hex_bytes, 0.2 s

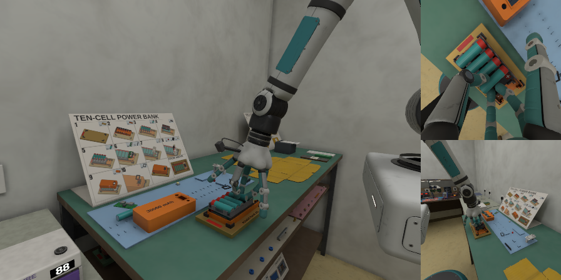R 95 240 546, -23 97 2, 69 15 71, 20, tips 0 -18 145, 95 -31 143, 10 13 146, -11 16 147, -89 -29 145. Base. Camera 305, 1 16 99, 100 -3 0

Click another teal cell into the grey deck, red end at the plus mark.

800800800800800800D478007E3807800800800800800800800800800800800800800800800
